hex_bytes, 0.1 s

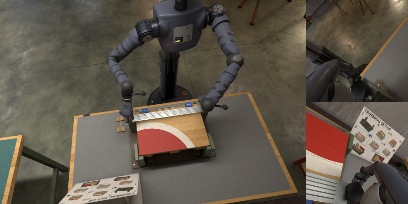R -197 1119 551, 1 100 0, -17 0 -99, 35, tips 15 21 124, 24 71 125, 7 72 125, -10 43 56, -22 42 51. L 292 1118 616, 0 100 0, -20 0 -98, 41, tips 22 -19 125, 24 -75 125, 6 -75 126, -10 -43 56, -22 -42 51. Base. Camera 1339, -4 86 51, 100 5 0

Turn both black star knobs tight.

800800800800800800CC78008008008008008008008008008008008008008008007FF7FC8008007FF71B8E67F37F780080080080080080080080180980F800800800800800800
